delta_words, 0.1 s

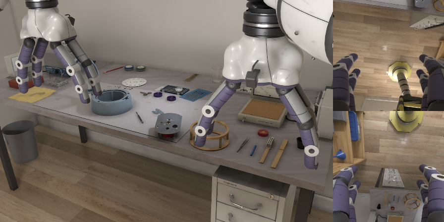R 181 366 600, 0 100 0, -91 0 41, 202, tips 29 -117 235, 29 116 235, -29 116 235, -29 -116 235. L -339 338 899, 0 100 1, 91 0 -41, 202, tips 29 117 235, 29 -117 235, -29 -117 235, -29 117 235. Camera 642, -2 43 90, 100 4 0

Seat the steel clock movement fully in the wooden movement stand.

R up 26 L up 25 tipaway 0
